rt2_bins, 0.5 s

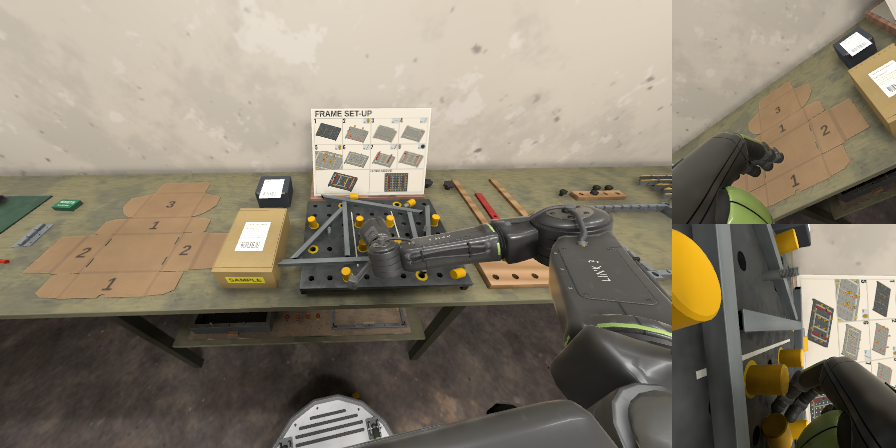R 518 -224 878, 37 -58 -73, 91 40 14, 31, tips 15 24 124, 24 70 126, 6 70 125, -10 40 66, -22 39 59. L 303 431 1178, 0 0 -100, -100 0 0, 96, tips 15 12 123, 21 -106 124, 4 -106 125, -13 -107 122, -28 -104 102. Base. Head -10 45. Camera 101 -13 1391, 70 -12 -71, -18 -98 0

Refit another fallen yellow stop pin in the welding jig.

0 128 127 127 128 128 128 240 128 133 128 128 122 128 128 122 128 128 128 128 128 128 128 128 128 128 128 128 128 0 128 128 128 128 128 128 128 128 128 128 128 128 128 128 128 128 128 128 128 128
